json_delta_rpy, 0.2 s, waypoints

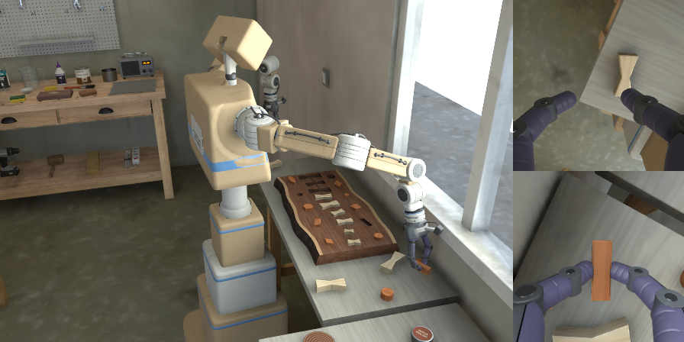R 430 -598 71, 10 -28 -95, -94 -33 0, 9, tips 0 -11 145, 0 15 146. L 299 398 167, 0 0 -100, 34 -94 0, 40, tips 0 29 146, 0 -28 147. Base. Camera -384 -1566 996, 26 85 -45, 95 -31 -4

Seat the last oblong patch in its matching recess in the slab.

{"right": {"position": {"x": -4.8, "y": 42.0, "z": 20.4}, "rotation": {"roll": 0.0, "pitch": 0.0, "yaw": -2.0}, "grip": 0.00, "thumb": {"thumb_x": 0.0, "thumb_y": 34.2, "thumb_z": -24.7}, "index": {"index_x": 0.0, "index_y": -51.2, "index_z": -41.9}}, "left": {"position": {"x": 0.1, "y": 0.0, "z": -0.1}, "rotation": {"roll": -0.1, "pitch": 0.0, "yaw": 0.0}, "thumb": {"thumb_x": 0.0, "thumb_y": -0.2, "thumb_z": 0.0}, "index": {"index_x": 0.0, "index_y": -0.1, "index_z": -0.1}}}
